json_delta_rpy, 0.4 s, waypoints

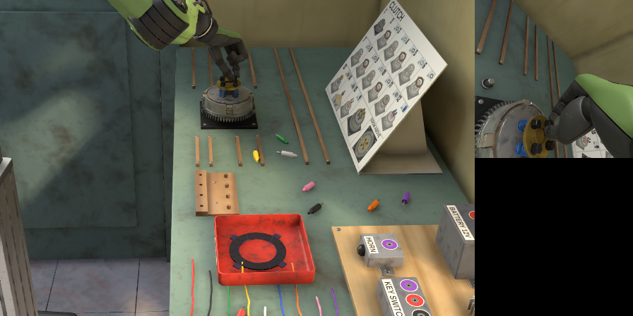R 383 -533 107, -16 -39 -91, 89 -45 3, 2, tips 15 34 124, 16 58 126, 6 43 74, -10 40 66. Base. Camera -1148 -604 814, 85 3 -53, 5 -100 3

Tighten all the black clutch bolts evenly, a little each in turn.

{"arm": {"position": {"x": 0.1, "y": -1.2, "z": -0.4}, "rotation": {"roll": 2.7, "pitch": -1.5, "yaw": -10.4}, "grip": 0.01, "thumb": {"thumb_x": 2.0, "thumb_y": 19.3, "thumb_z": -6.9}, "index": {"index_x": 3.0, "index_y": -18.6, "index_z": -8.0}, "middle": {"middle_x": 0.0, "middle_y": 0.0, "middle_z": -3.0}, "ring": {"ring_x": 0.0, "ring_y": 0.0, "ring_z": -2.5}}}
